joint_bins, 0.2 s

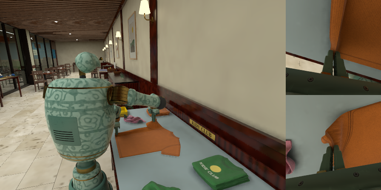R joints 71 45 -72 72 101 -93 94, 573 -336 84, 9 5 -100, -65 -75 -9, 5. L joints 78 -4 -108 93 93 -98 74, 352 -67 38, 13 8 -99, -85 -50 -16, 5. Torso joints 334. Base. Camera -826 -620 659, 94 25 -23, 25 -97 -3

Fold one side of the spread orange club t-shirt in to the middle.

124 154 131 161 131 134 153 15 132 119 123 132 130 120 145 14 128 128 128 128
